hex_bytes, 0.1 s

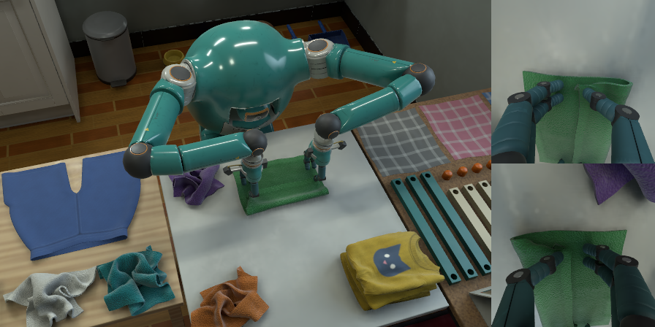R 40 1186 824, -2 100 7, -28 -7 96, 28, tips 0 -23 145, 12 22 147, -12 22 147. L 244 1185 886, -3 100 7, 27 8 -96, 28, tips 0 23 145, 12 -22 146, -12 -22 147. Base. Camera 1993, 2 79 61, 100 -2 0

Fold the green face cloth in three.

83D8097FC800800800C5D8008008008008008008008008008397FC7FA800800800C61800800800800800800800800800800800800
